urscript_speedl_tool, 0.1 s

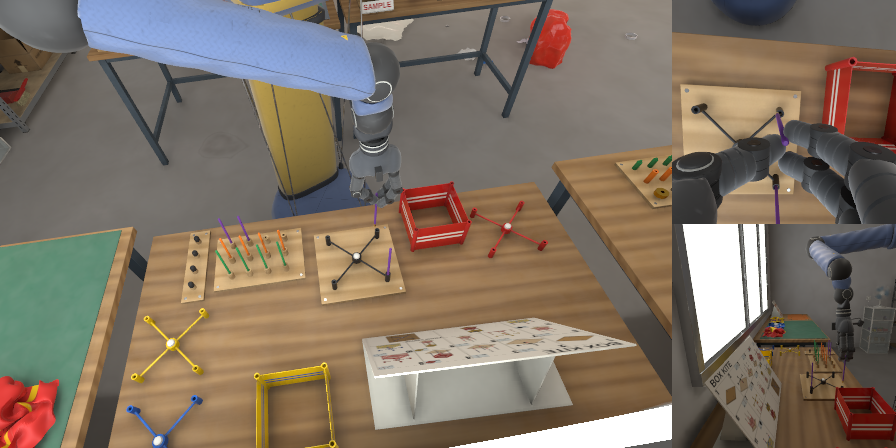R 57 676 581, 7 99 8, 99 -8 13, 0, tips 0 -10 176, 15 9 178, -15 6 176. Base. Camera 869, -5 80 60, 100 7 0

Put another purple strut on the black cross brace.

speedl(in_tool([-0.001, 0.003, 0.006, 0.00, 0.00, 0.00]), a=5)
rq_move(255)
set_thumb([0.000, 0.000, 0.000])
set_index([0.000, 0.000, 0.000])
set_middle([0.000, 0.000, 0.000])
set_base([0.000, 0.000, 0.00])
